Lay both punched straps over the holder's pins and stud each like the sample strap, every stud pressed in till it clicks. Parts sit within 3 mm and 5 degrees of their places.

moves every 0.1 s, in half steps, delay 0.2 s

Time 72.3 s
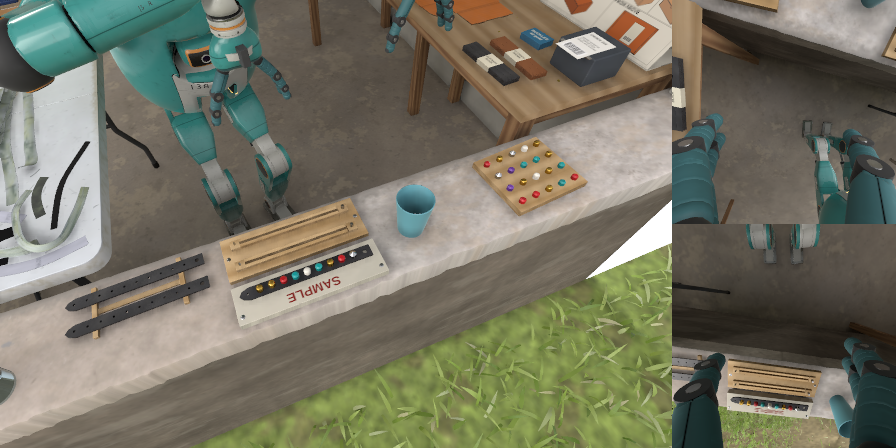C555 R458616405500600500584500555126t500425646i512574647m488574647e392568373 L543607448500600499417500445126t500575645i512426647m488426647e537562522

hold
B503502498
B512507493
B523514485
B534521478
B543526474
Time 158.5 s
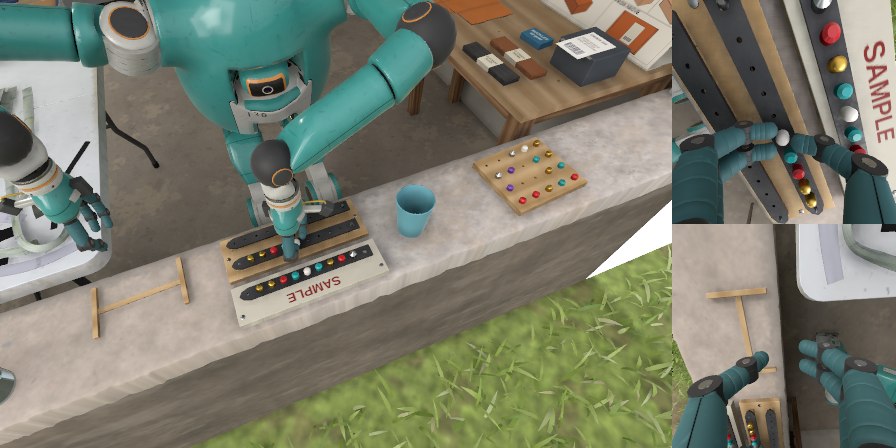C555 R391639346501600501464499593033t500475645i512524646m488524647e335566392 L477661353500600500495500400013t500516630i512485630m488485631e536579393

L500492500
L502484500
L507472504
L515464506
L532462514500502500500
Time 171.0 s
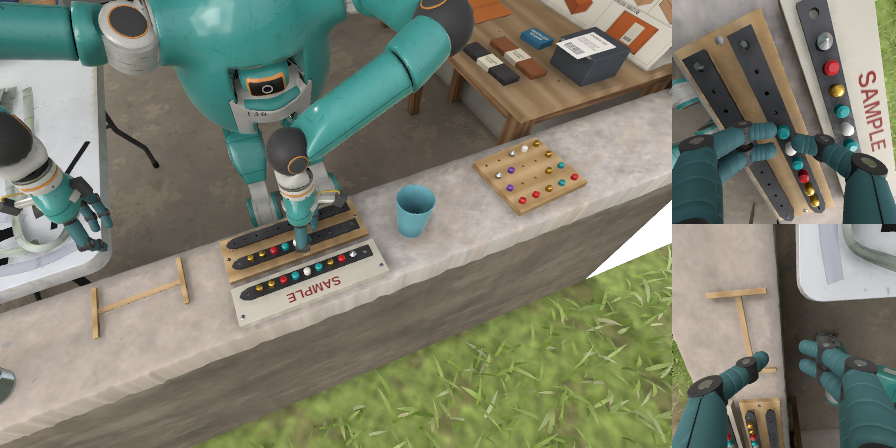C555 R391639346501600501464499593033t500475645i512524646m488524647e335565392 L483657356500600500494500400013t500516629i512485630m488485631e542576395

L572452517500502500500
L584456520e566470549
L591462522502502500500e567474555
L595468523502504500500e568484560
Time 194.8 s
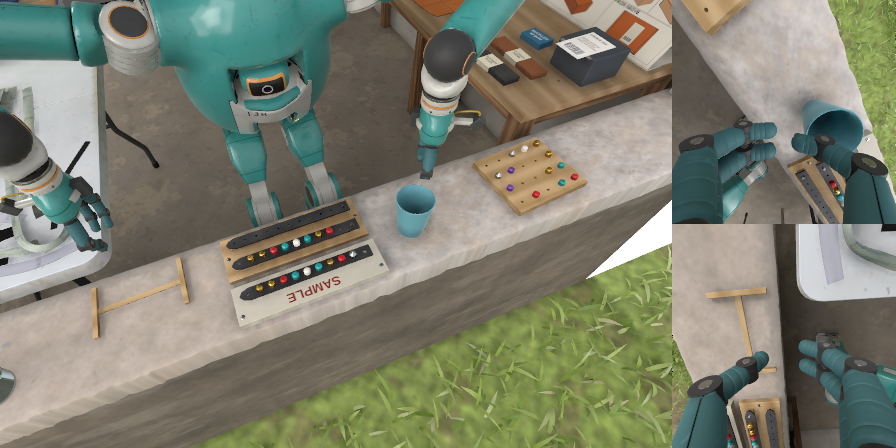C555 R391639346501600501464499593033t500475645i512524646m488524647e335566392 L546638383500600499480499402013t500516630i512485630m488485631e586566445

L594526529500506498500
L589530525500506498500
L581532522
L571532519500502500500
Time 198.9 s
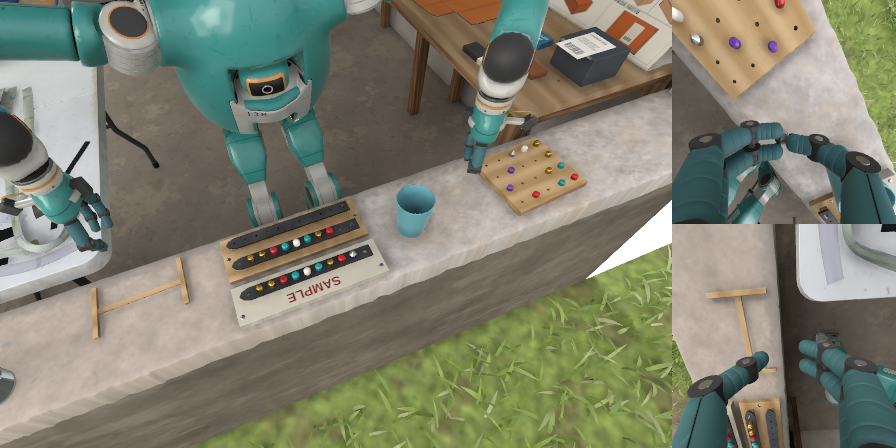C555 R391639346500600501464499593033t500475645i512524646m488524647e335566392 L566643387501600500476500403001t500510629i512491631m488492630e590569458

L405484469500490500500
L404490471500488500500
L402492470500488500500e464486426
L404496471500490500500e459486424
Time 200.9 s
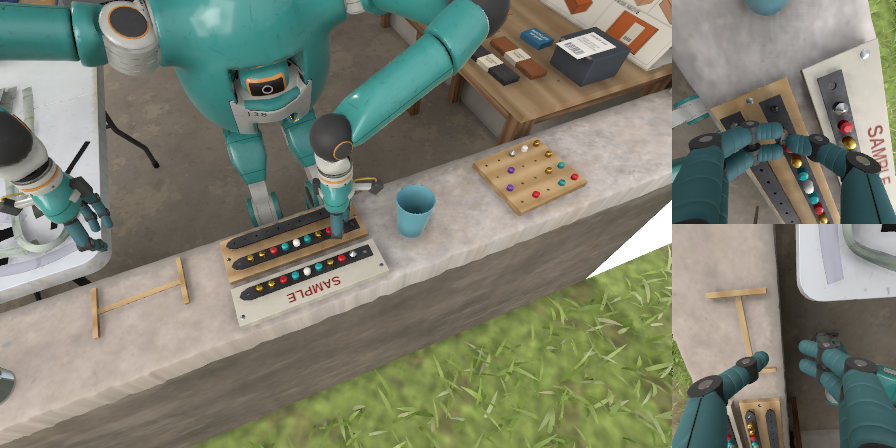C555 R391639346501600501464499593033t500475645i512524646m488524647e335566392 L499657362500600500494500400001t500510629i512491631m488492630e557574404

hold
L500504500
L502508500
L502510500
L500510500
L500512500
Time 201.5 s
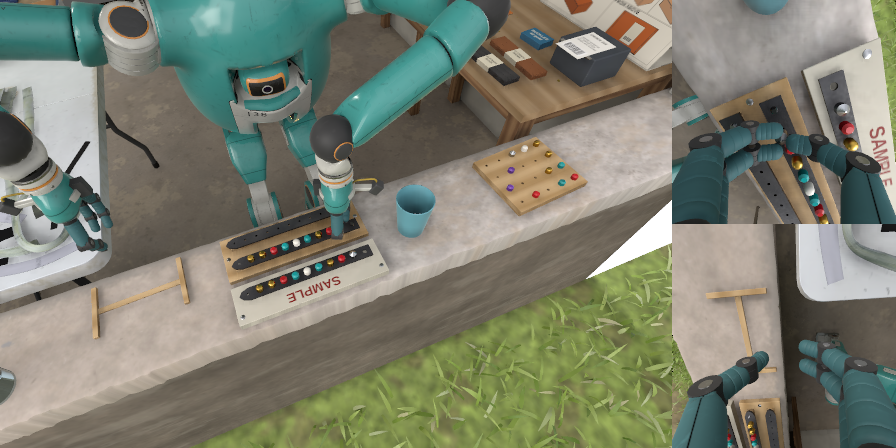C555 R391639346501600501464499593033t500475645i512524646m488524647e335566392 L499658362500600500494500400001t500510629i512491631m488492630e557575404

L500514500
L500512500
hold
hold
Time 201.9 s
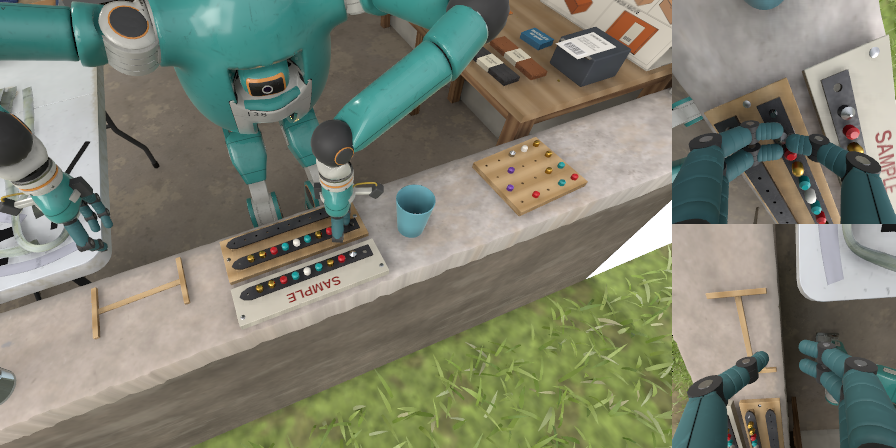C555 R391639346501600501464499593033t500475645i512524646m488524647e335566392 L499661362500600500494500400001t500511629i512491631m488492630e557576403

L502512500
L501518502
L501522502
L501522502
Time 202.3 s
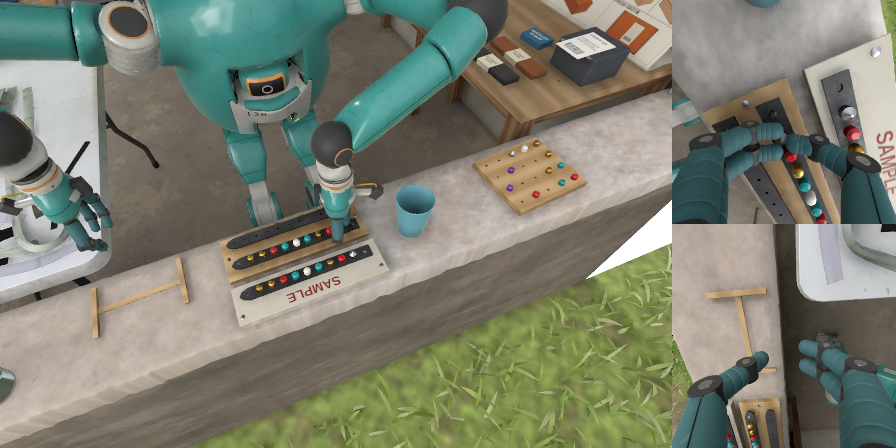C555 R391639346501600501464499593033t500475645i512524646m488524647e335566392 L499661362500600500494499400001t500510628i512491630m488492629e557577403

hold
hold
L501510502
L501502502t500498501
L501500502t500500501i500500501m500499502
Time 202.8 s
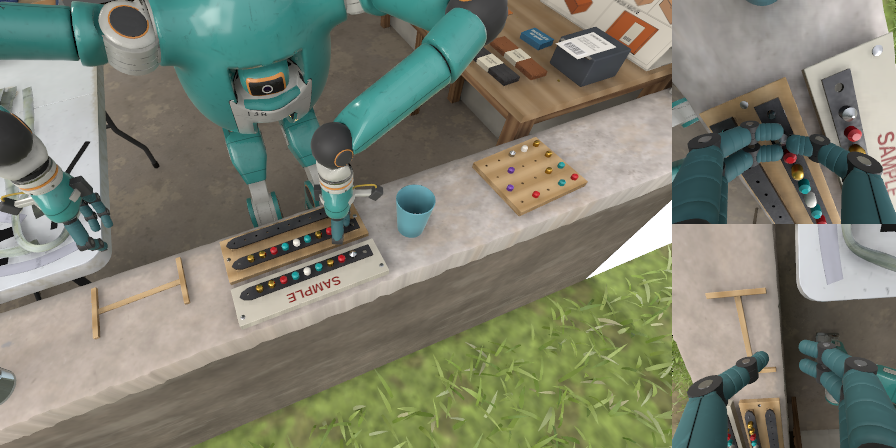C555 R391639346501600501464499593033t500475645i512524646m488524647e335566392 L499662362500600499494499400002t500511627i512491629m488492628e557577403

Lt500503501i500497501m500496501
Lt500505501i500494500m500494501
Lt500505501m500493501
Li500495501m500494502
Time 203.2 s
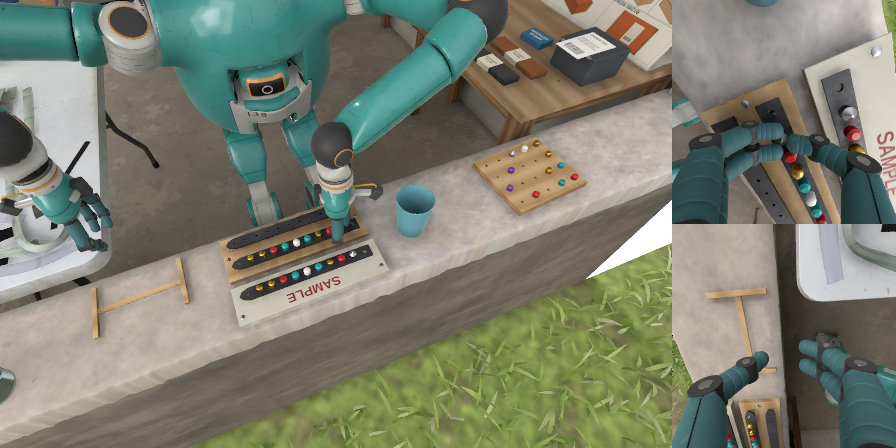C555 R391639346501600501464499593033t500475645i512524646m488524647e335566392 L499661362500600500494500400002t500511629i512491630m488492629e557577403

Lt500501500
Li500499500m500499500
L500498500
L500492500
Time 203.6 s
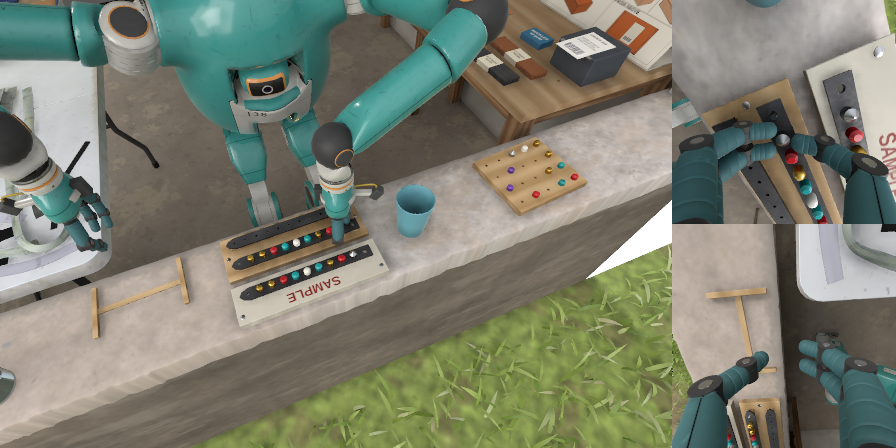C555 R391639346501600501464499593033t500475645i512524646m488524647e335566392 L499662362500600500494500400013t500516629i512485631m488485631e557577403

L500482500
L504468501
L509454504
L525444514
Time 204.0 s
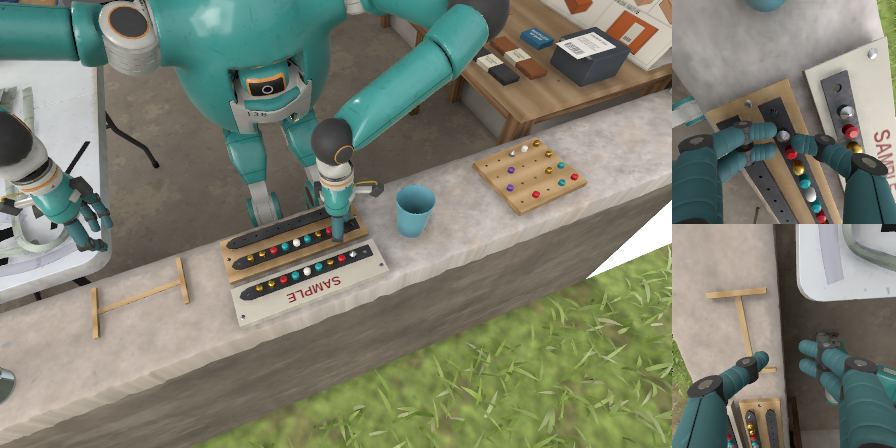C555 R391639346501600501464499593033t500475645i512524646m488524647e335566392 L500659362500600500494500400013t500516629i512485630m488485631e557576403

L545440527e539462542
L564442534500502500500e550460557
L575448539502504500500
L585460539502506500500
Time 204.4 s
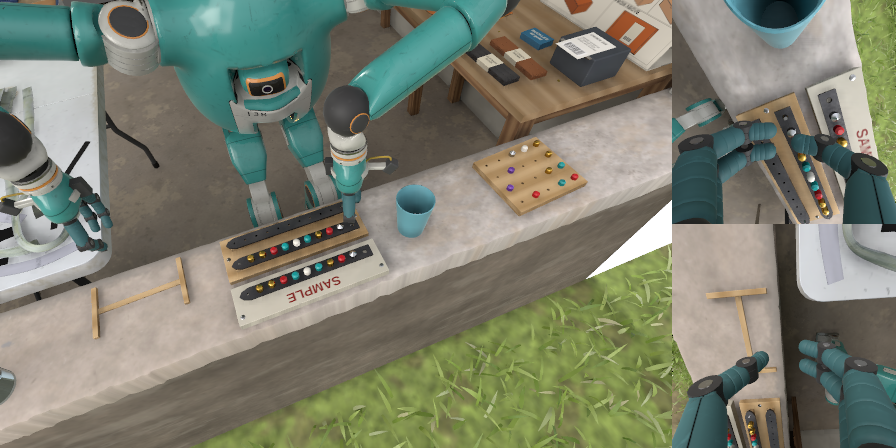C555 R391639346501600501464499593033t500475645i512524646m488524647e335565392 L507646366500600499494499400013t500516629i512485630m488485631e563569410

L592470537
L595482533502506500500
L595490531502508500500
L598500528500506498500e536500572
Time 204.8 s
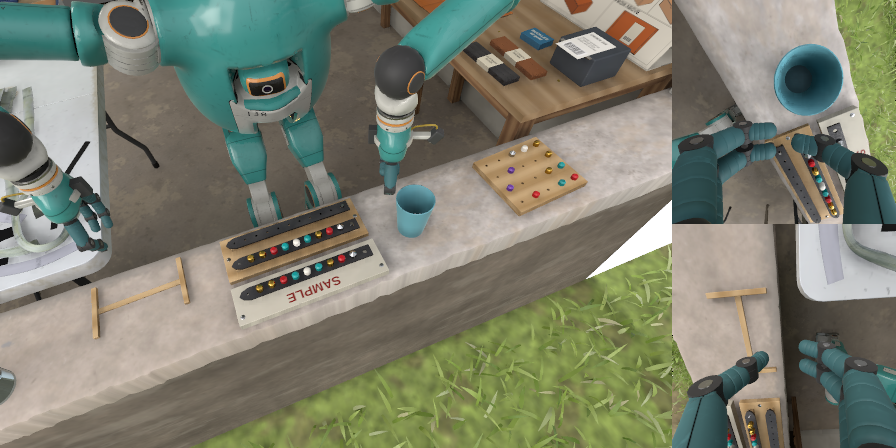C555 R391639346501600501464499593033t500475645i512524646m488524647e335565392 L527638374500600500490500400013t500516629i512485630m488485631e576565426

L601508526500506498500
L599512524500508500500
L601516524500508500500
L599516524500506498500
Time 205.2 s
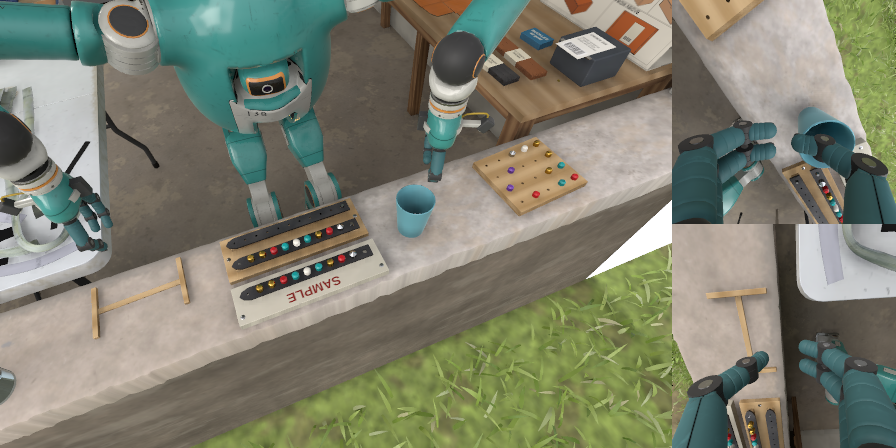C555 R391639346501600501464499593033t500475645i512524646m488524647e335565392 L549639380500600500484500401013t500516629i512485630m488485631e585566443

L599514526500506498500
L598514528500506500500
L600514530500506500500
L598516528
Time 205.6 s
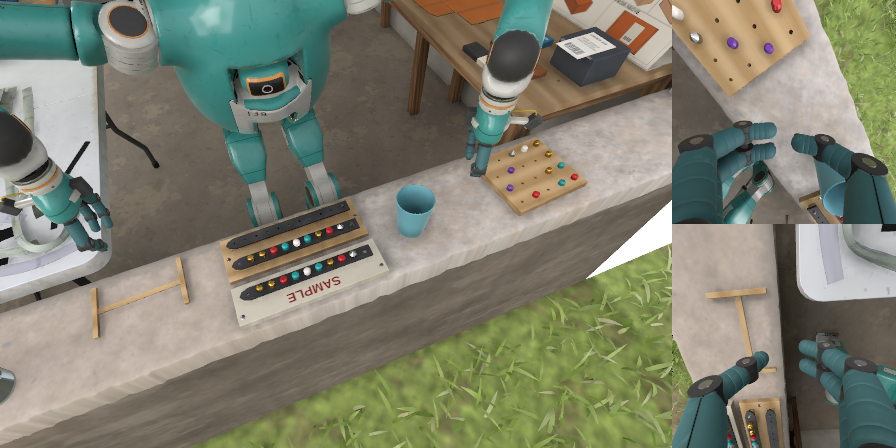C555 R391639346501600501464499593033t500475645i512524646m488524647e335565392 L571642386500600500479500402013t500516629i512485630m488485631e589569456

L599516526500504498500e502500527
L597516525500506498500
L591516524
L583522522500504500500
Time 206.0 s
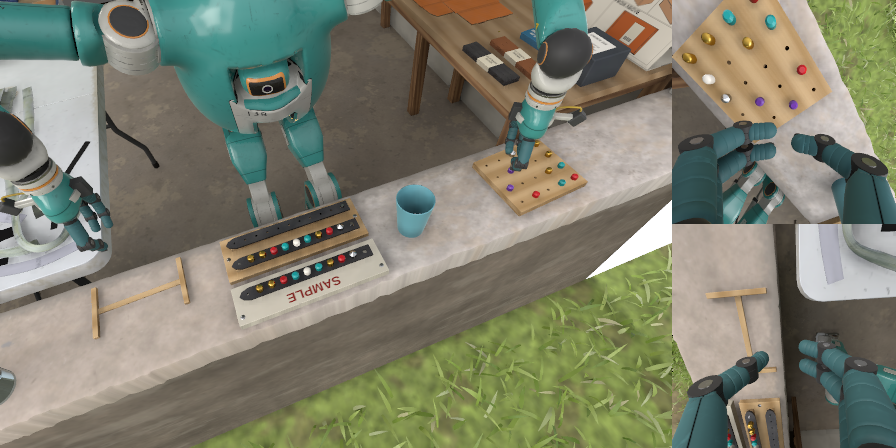C555 R391639346501600501464499593033t500475645i512524646m488524647e335565392 L593645392500600500476500403013t500516629i512485630m488485631e591571465

L573522520
L560522514500502498500
L549522512500502498500
L533524508
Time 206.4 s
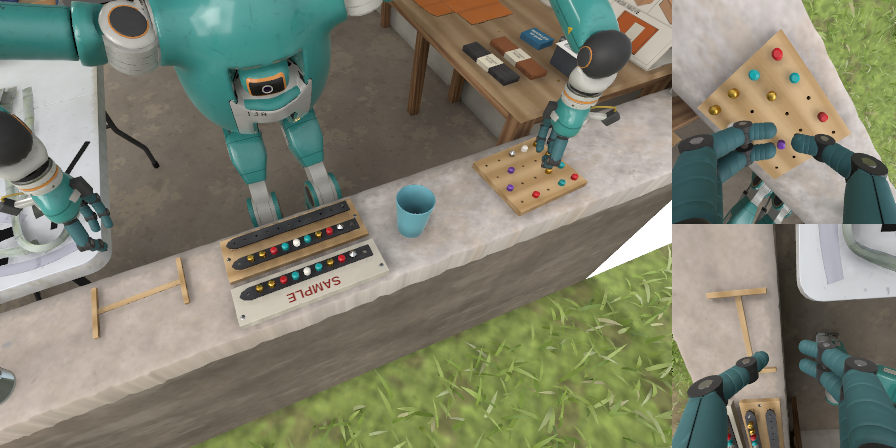C555 R391639346501600501464499593033t500475645i512524646m488524647e335565392 L611650396499600500473500404013t500516629i512485630m488485631e591573467

L521524505
L512520503
L504514501500502500500
L500506500
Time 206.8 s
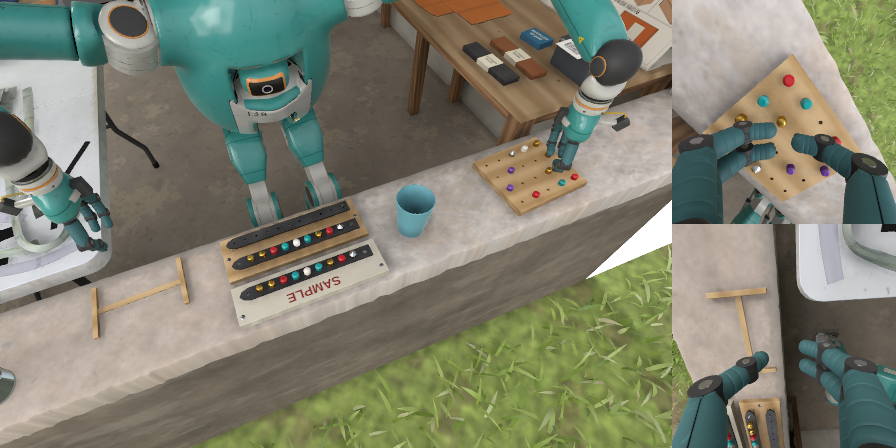C555 R391639346501600501464499593033t500475645i512524646m488524647e335565392 L618655398500600500473500404013t500516629i512485630m488485631e592575465

hold
hold
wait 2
L500508500
L500516500
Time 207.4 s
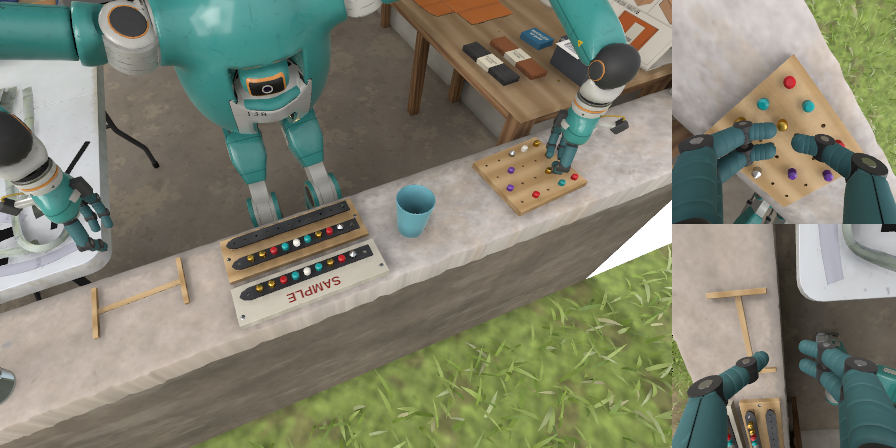C555 R391639346501600501464499593033t500475645i512524646m488524647e335565392 L618656398500600500472500404013t500516629i512485630m488485631e592575465

L500524500
L500526500
L500522500
L500514500t500496500i500504500m500504500
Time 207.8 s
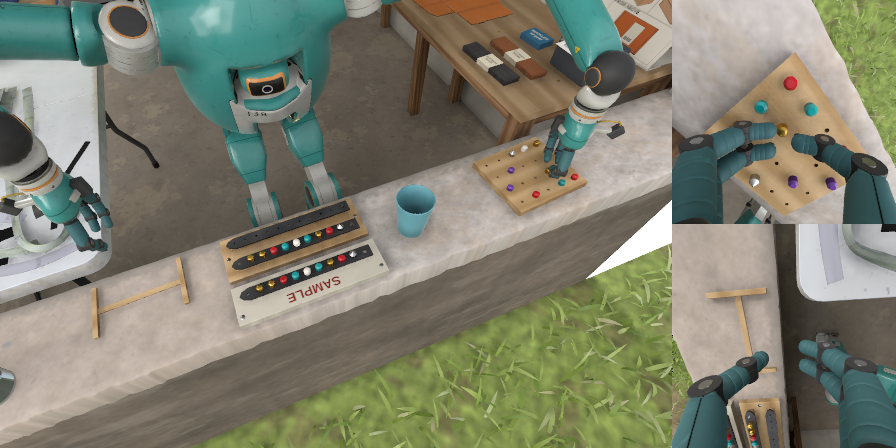C555 R391639346501600501464499593033t500475645i512524646m488524647e335565392 L618660398500600500472500404013t500516629i512485630m488485631e592576464

L500508500t500495500i500505500m500505500
L500504500m500505500
Lt500496500i500505500m500505500
Lt500497500i500505500m500505500
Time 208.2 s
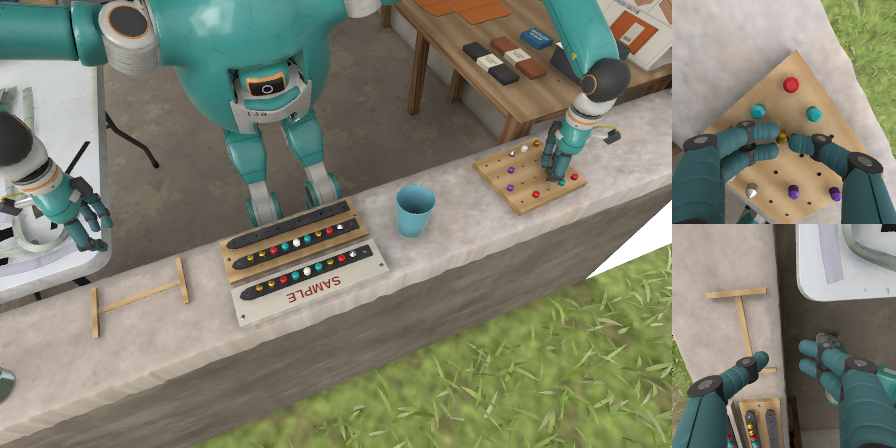C555 R391639346501600501464499593033t500475645i512524646m488524647e335565392 L618663398500600500472500404006t500512629i512488630m488489631e592577463

Lt500497500i500505500m500505500
Lt500501500i500501500m500501500
Lt500499498i500501498m500502498
hold
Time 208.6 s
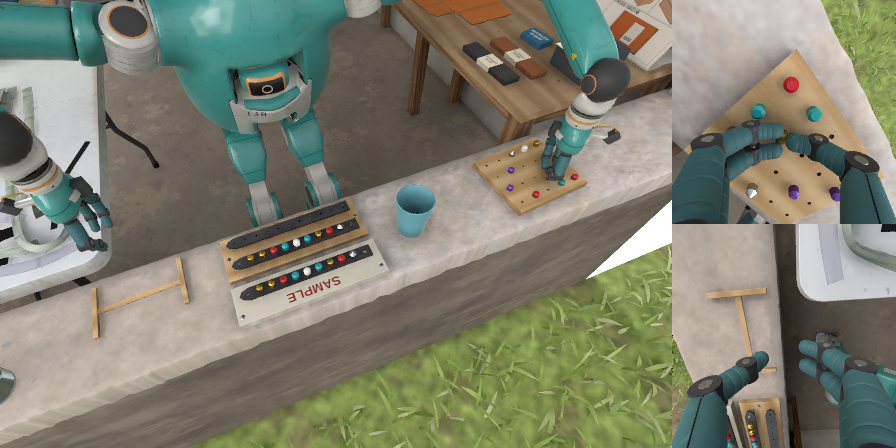C555 R391639346501600501464499593033t500475645i512524646m488524647e335565392 L618663398500600500472500404001t500510630i512492631m488492632e592577463

L500494500t500497499i500502499m500503499
L498482500
L492468498
L484458496500498500500
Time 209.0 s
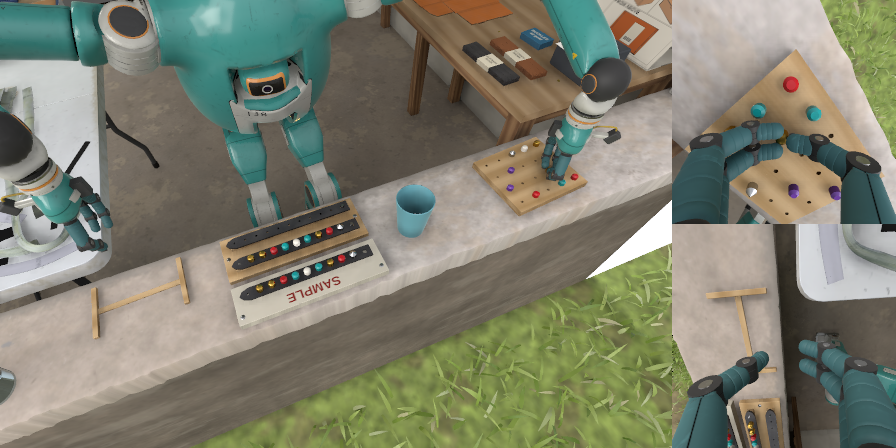C555 R391639346501600501464499593033t500475645i512524646m488524647e335566392 L618662398499600500472500404001t500511630i512492631m488492631e592577463

L463452491
L442450484500496500500
L425454480500494500500e495476505
L411460479500494500500e496482499
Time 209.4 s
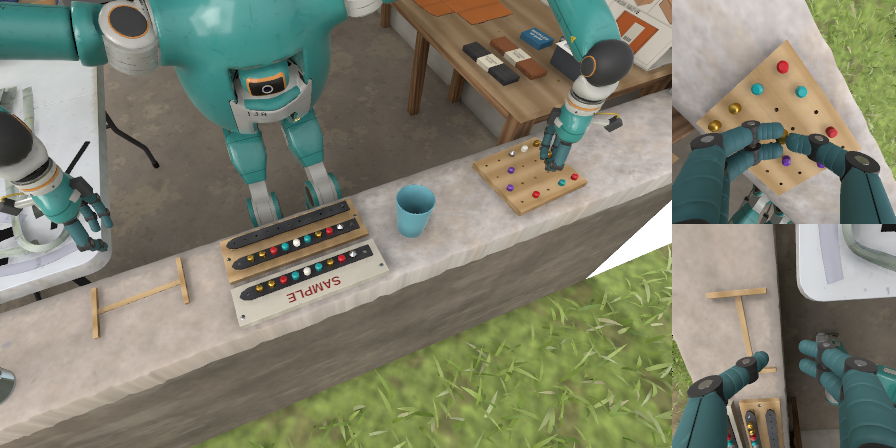C555 R391639346501600501464499593033t500475645i512524646m488524647e335565392 L611653397500600500473500404001t500511630i512492631m488492632e592575466

L403466477500494500500e496486491
L403474477502492500500
L401478474501492502500
L401482474500492502500
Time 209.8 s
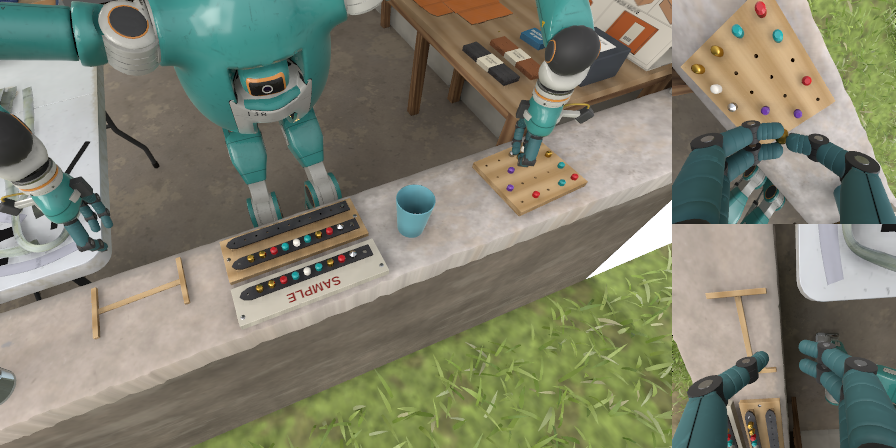C555 R391639346500600501464499593033t500475645i512524646m488524647e335566392 L592644392501600500478500402001t500511630i512492631m488492632e591571466

L401484476500492500500
L399486476500494500500
L401488476500494502500
L401490476500494502500e483486442
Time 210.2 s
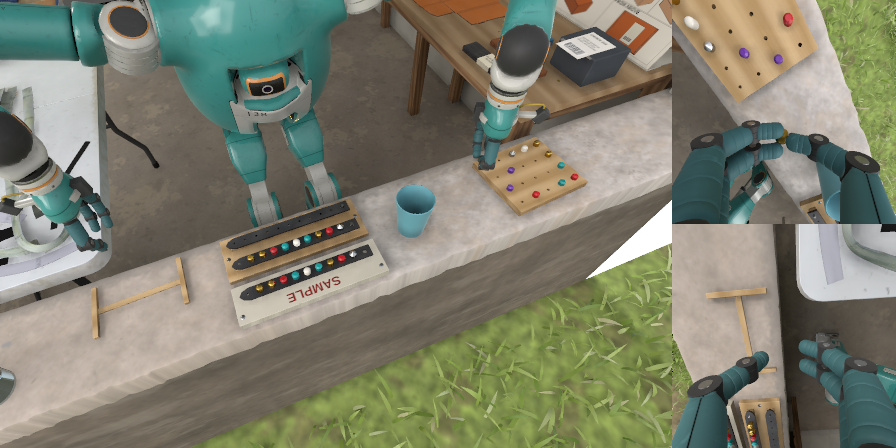C555 R391639346500600501464499593033t500475645i512524646m488524647e335566392 L569640387501600500484500401001t500511630i512492631m488492632e590569459

L399492476500494500500e478480437
L399494476500494500500
L400498478500494502500
L400500478500494502500
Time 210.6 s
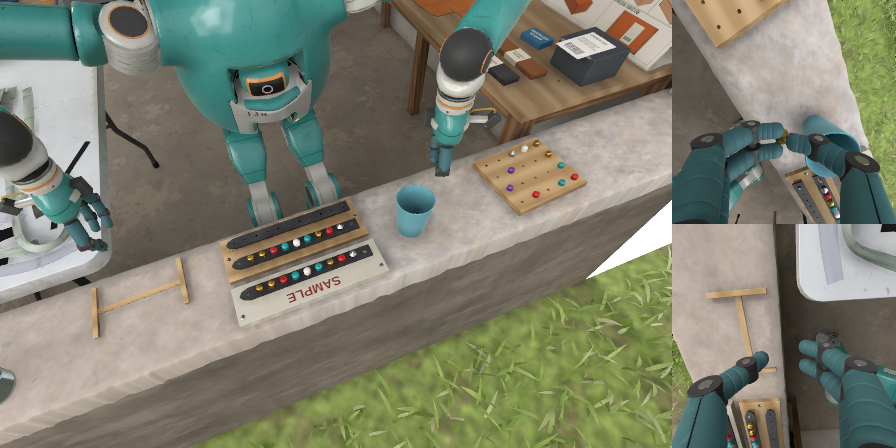C555 R391639346500600501464499593033t500475645i512524646m488524647e335566392 L547638381501600500488500401001t500511630i512492631m488492632e586566446

L400504478500496500500
L398508478500496500500e451494422
L398512478e444492425
L401514476e438498425
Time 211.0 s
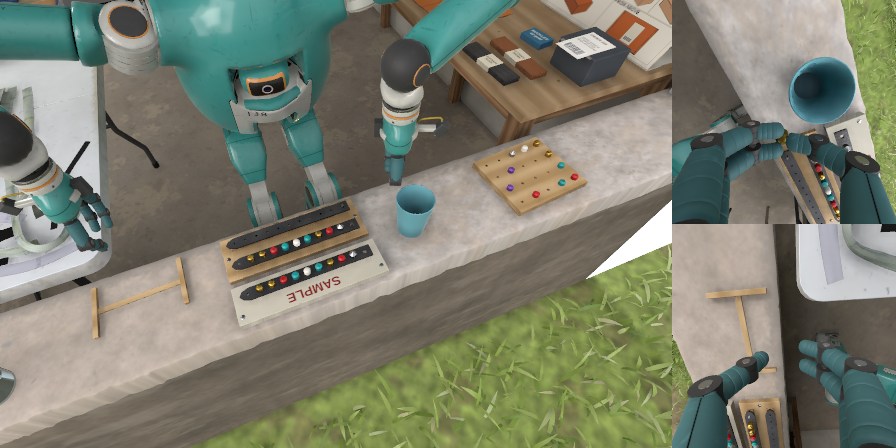C555 R391639346500600501464499593033t500475645i512524646m488524647e335566392 L524639377501600500492500400001t500511630i512492631m488492632e578565430

L401516476e435504429
L401516474e428508431
L401516474500498500500e427510437
L402514472e419510442
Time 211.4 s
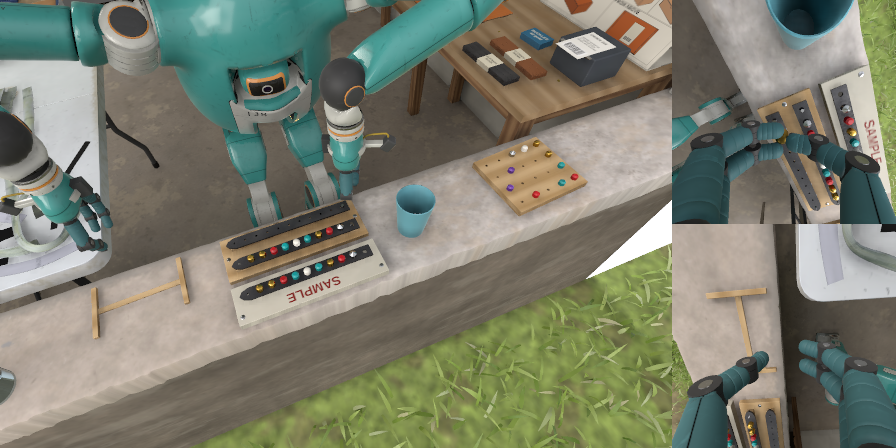C555 R391639346500600501464499593033t500475645i512524646m488524647e335566392 L502642372500600500493500400001t500511630i512492631m488492632e564564413

L400516472e418514447
L402516470498500501500e418514456
L405518469
L410518470
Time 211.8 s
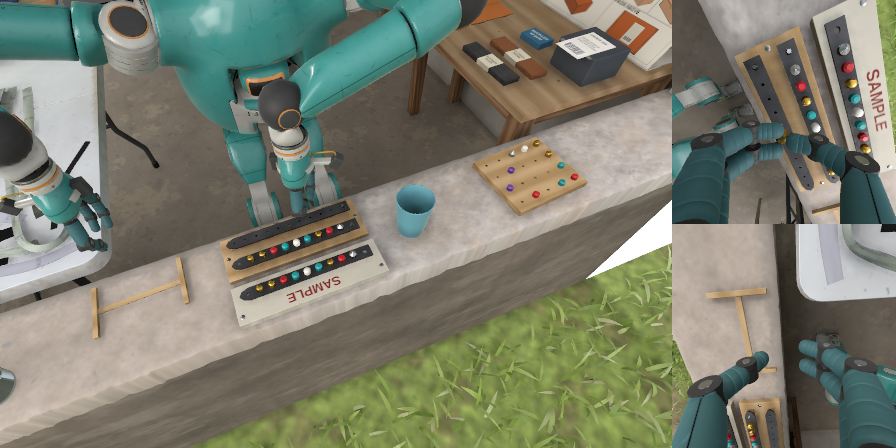C555 R391639346500600501464499593033t500475645i512524646m488524647e335566392 L479645366500600501494501400001t500511630i512492631m488492632e546567400

L418518474
L429520477
L441522480
L452524484
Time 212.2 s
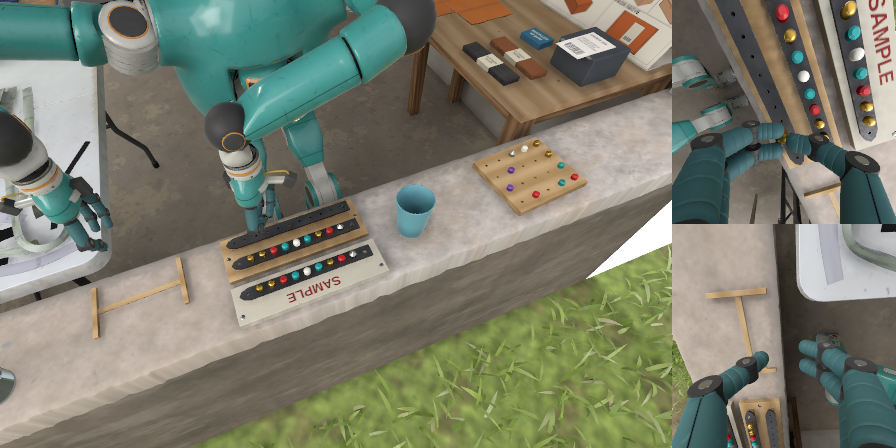C555 R391639346500600501464499593033t500475645i512524646m488524647e335566392 L460649360500600501494501400001t500511630i512492631m488492632e527572392

L467526490
L481526493
L491520496
L496514499
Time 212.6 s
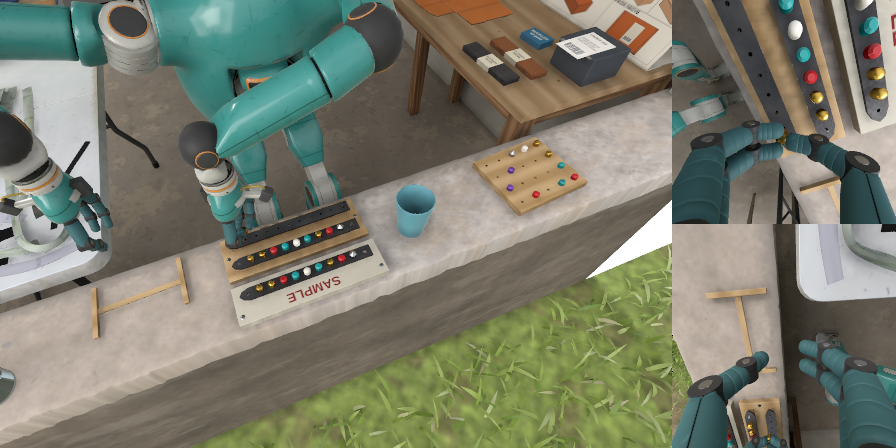C555 R391639346500600501464499593033t500475645i512524646m488524647e335566392 L451655357500600501494501400001t500511630i512492631m488492632e516577389

hold
hold
hold
hold
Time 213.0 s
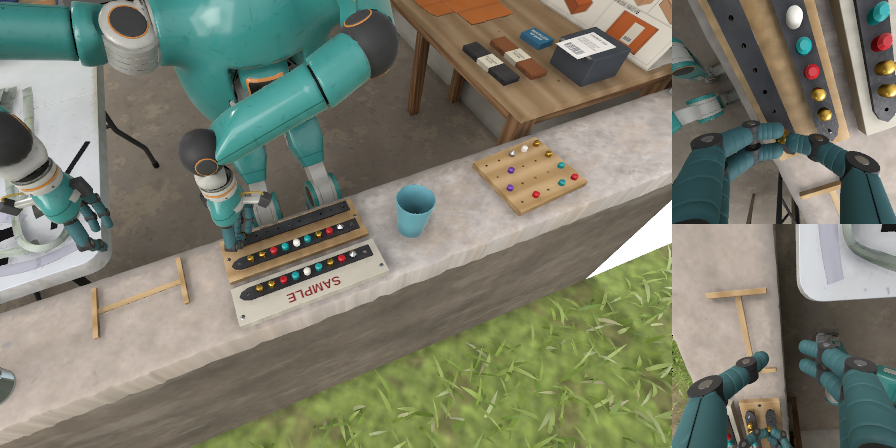C555 R391639346501600501464499593033t500475645i512524646m488524647e335566392 L450657356500600500494500400001t500511630i512492631m488492632e514579389

hold
L500504500
L500508500
L500510502
L500512502
L500514500
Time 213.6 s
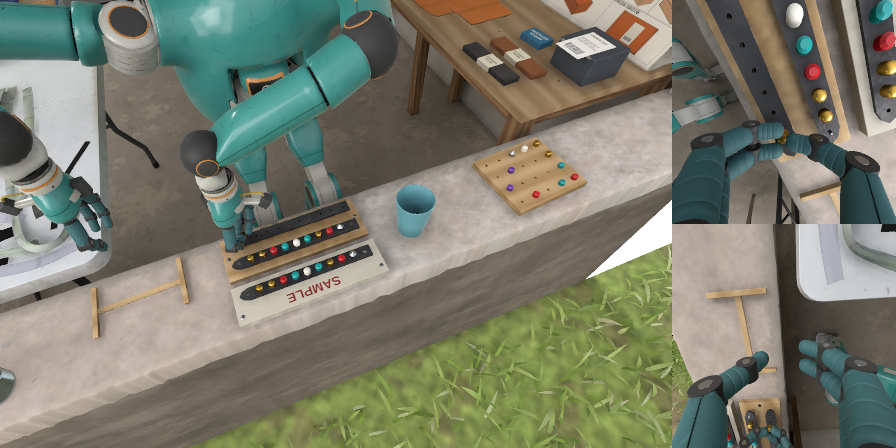C555 R391639346501600501464499593033t500475645i512524646m488524647e335566392 L450659356500600500494500400001t500511630i512492631m488492632e514579389

L500516500
L500510500
hold
hold
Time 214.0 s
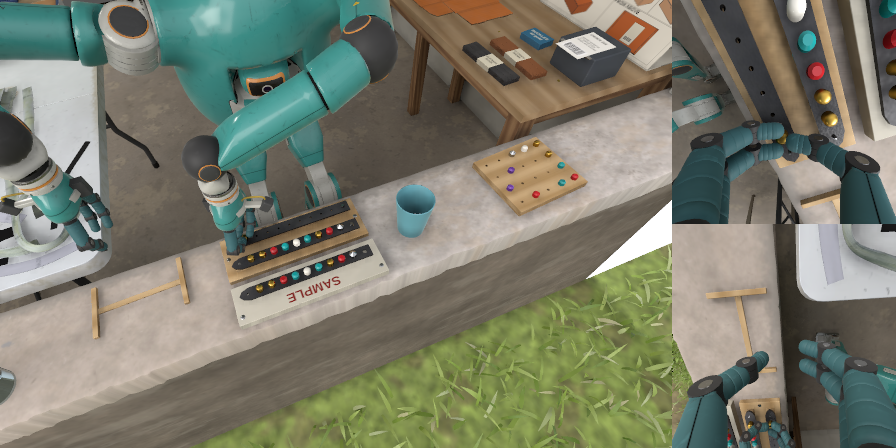C555 R391639346501600501464499593033t500475645i512524646m488524647e335565392 L450661356500600500494500400001t500511630i512492631m488492631e514581389

L500512502
L500520502
L500522502
L500522500
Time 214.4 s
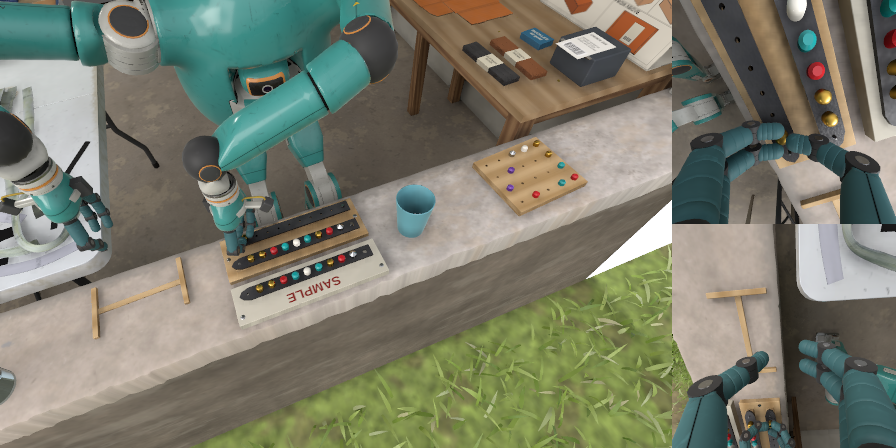C555 R391639346501600501464499593033t500475645i512524646m488524647e335565392 L450661356500600500494500400000t500511630i512492630m488493630e514581389

hold
hold
L500510500
L500500502
L500500502t500499499i500500501m500499500
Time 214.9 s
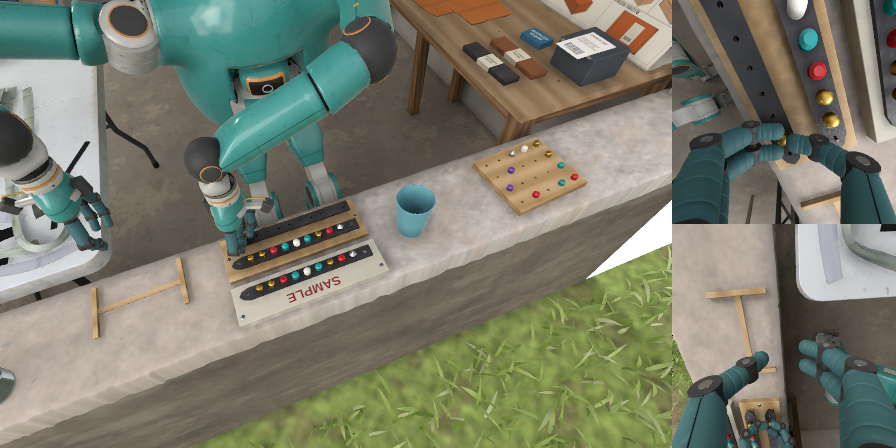C555 R391639346500600501464499593033t500475645i512524646m488524647e335566392 L450662356499600500494500400001t500511629i512492629m488493630e514582389

L500500500t500503500i500496500m500495500
Lt500505500i500494500m500493500
Lt500505500i500493500m500493500
Lt500503500i500494501m500493501
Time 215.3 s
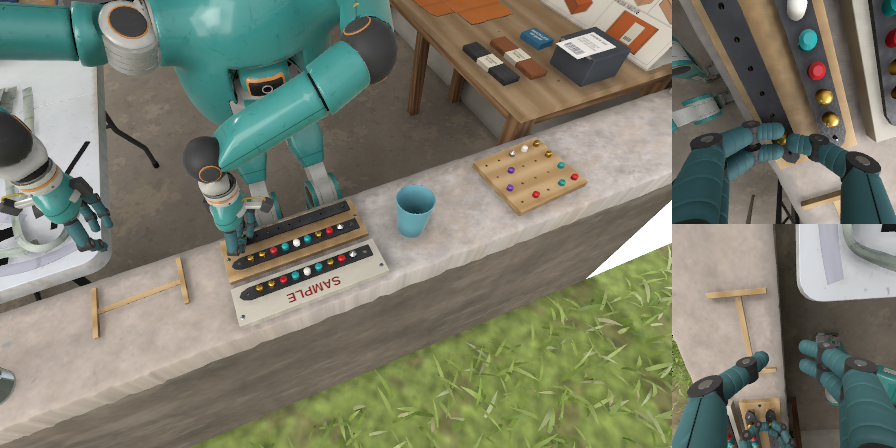C555 R391639346501600501464499593033t500475645i512524646m488524647e335566392 L450662356500600500494500400002t500511629i512491630m488492630e514581389

hold
L500500500i500499500m500499500
L500498500
L500492500m500501500
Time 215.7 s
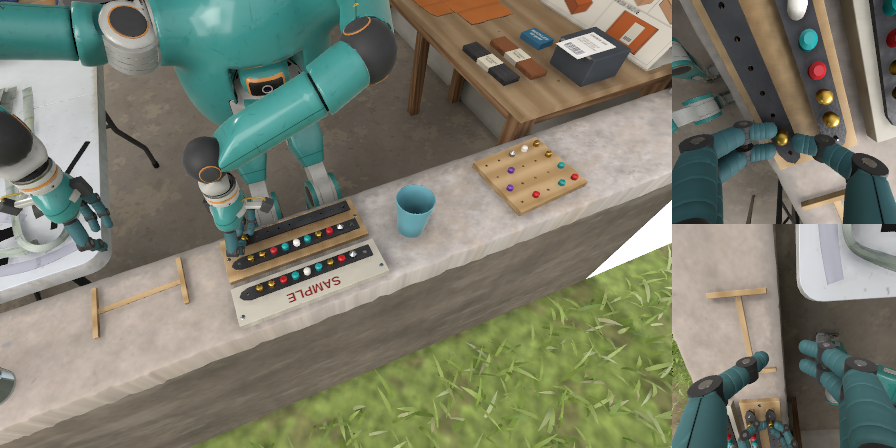C555 R391639346501600501464499593033t500475645i512524646m488524647e335566392 L450662357500600500494500400013t500516629i512485630m488484631e514582389

L500482500
L504470501
L512458503500502500500
L527450508500506500500
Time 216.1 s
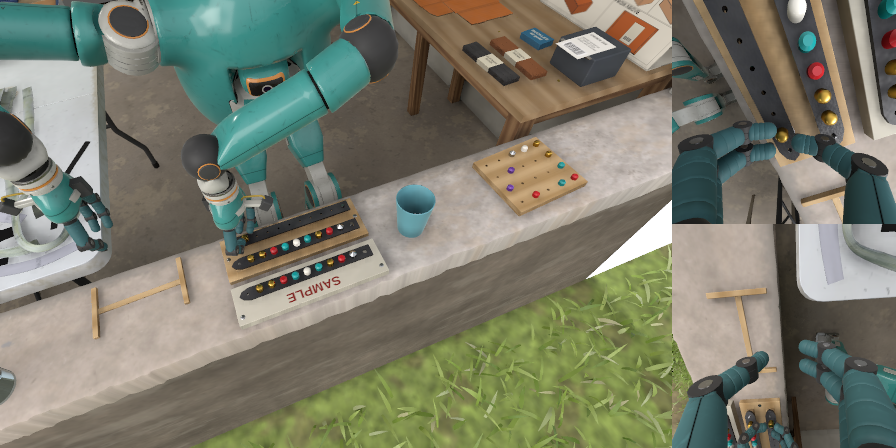C555 R391639346501600501464499593033t500475645i512524646m488524647e335566392 L450660357500600500494500400014t500516629i512485630m488485631e514580389

L544448515500512500500
L562454523500518500500e568458518
L577462531502524500500
L586472535502528499500
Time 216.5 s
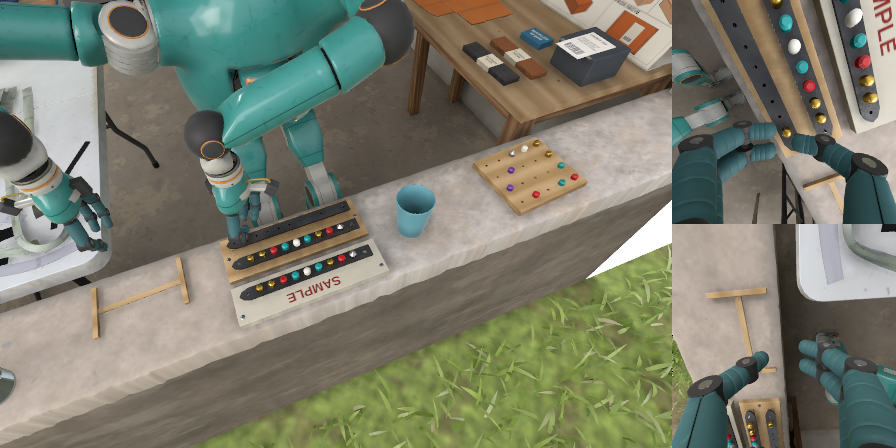C555 R391639346501600501464499593033t500475645i512524646m488524647e335565392 L456649358500600499489499401013t500516629i512485630m488485631e522573391

L592482538502532499500
L593492541502534500500
L595500541502534500500
L595504541502536500500
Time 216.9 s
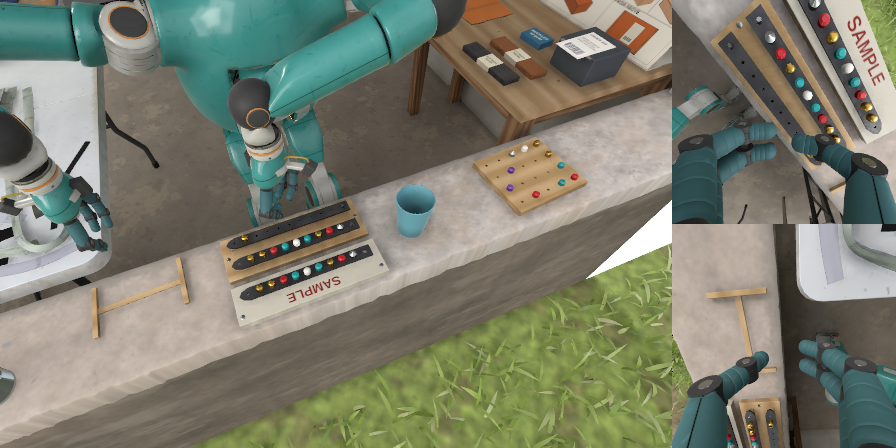C555 R391639346501600501464499593033t500475645i512524646m488524647e335566392 L474643366500600500468500405013t500516629i512485630m488485631e541567397

L595506543502536499500e581500556
L595508543500536498500e577498564
L595510541500536500500e574504569
L593510541502536500500e571506575
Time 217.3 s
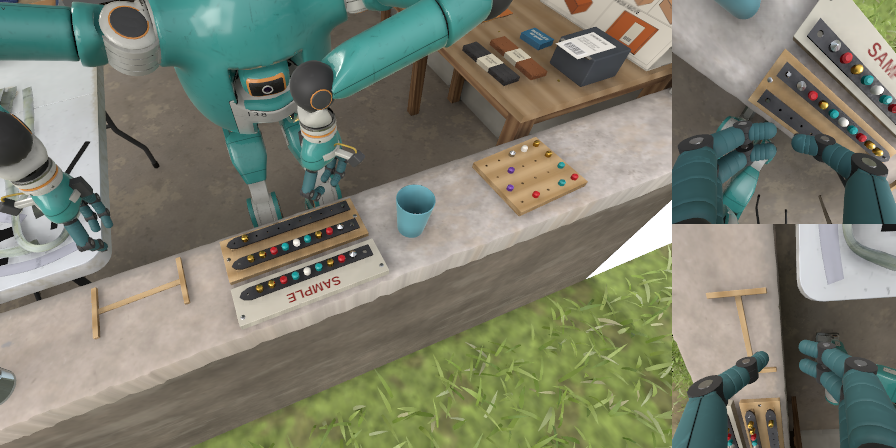C555 R391639346501600501464499593033t500475645i512524646m488524647e335566392 L495643375500600500444500417013t500516629i512485630m488485631e561568408

L595510541502538500500e565504581
L595510541502538499500
L593510541500538498500
L593510539500538500500
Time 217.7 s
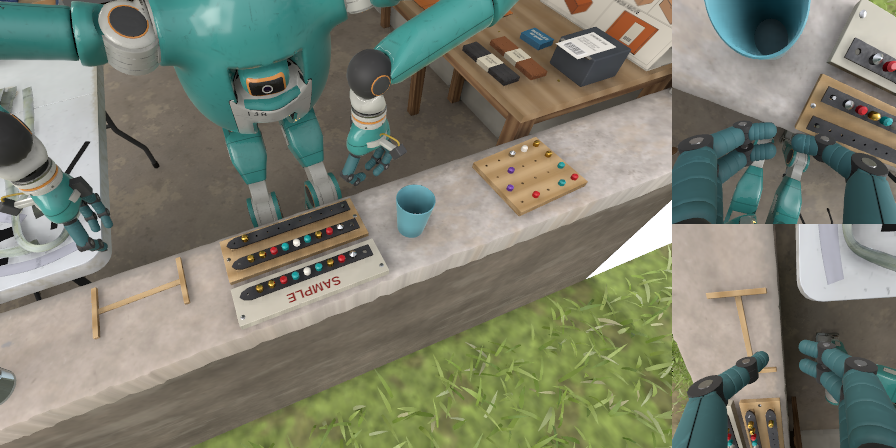C555 R391639346501600501464499593033t500475645i512524646m488524647e335565392 L517645384499600500423499436013t500516629i512485630m488485631e577568426

L595508539500538500500
L593504539500538500500
L596502537500538500500
L596500535500538500500
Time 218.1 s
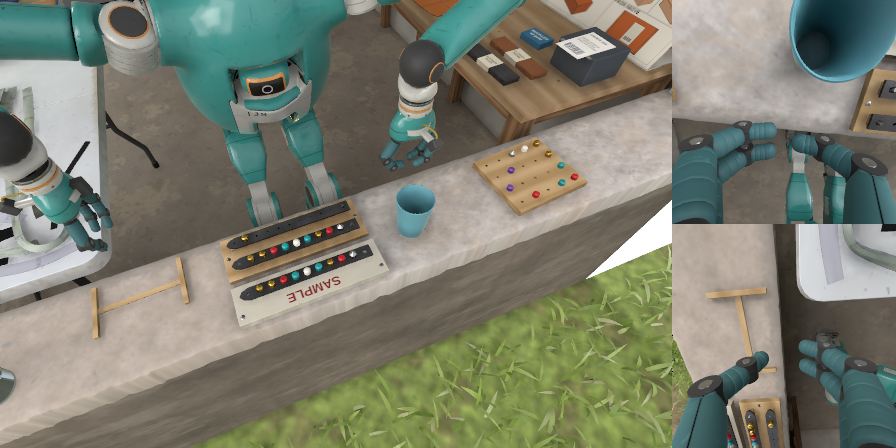C555 R391639346501600501464499593033t500475645i512524646m488524647e335566392 L538647393500600500408500461013t500516629i512485630m488485631e588571447

L597500534502538499500
L597498534502536499500
L597496534500536500500
L597496534500534500500
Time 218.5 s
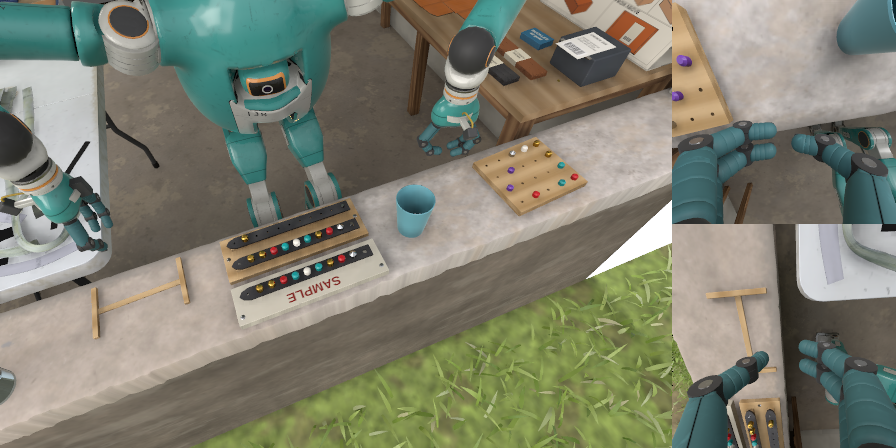C555 R391639346501600501464499593033t500475645i512524646m488524647e335566392 L560648401500600500401500489013t500516629i512485630m488485631e591572467

L599496532500532500500
L595498531500528500500
L593502531500526498500
L590506530500522498500
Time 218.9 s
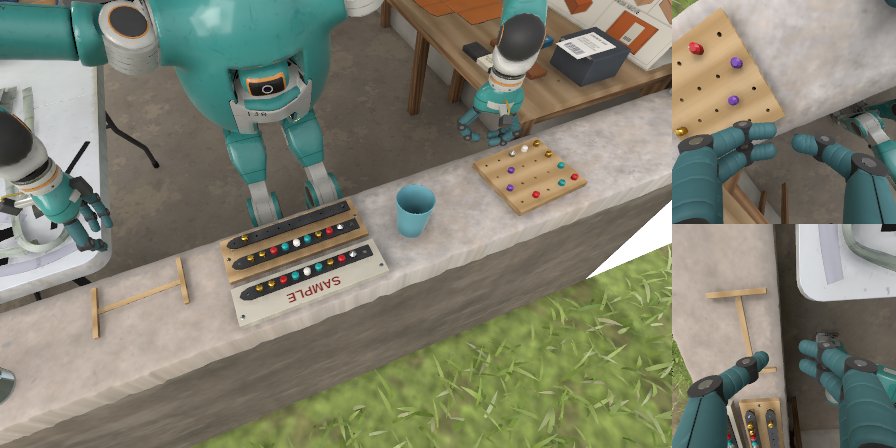C555 R391639346501600501464499593033t500475645i512524646m488524647e335566392 L581647408499600500401499514013t500516629i512485630m488485631e590571481

L581510530500518500500
L574512528500514500500
L566516526500512498500
L556520524500508498500
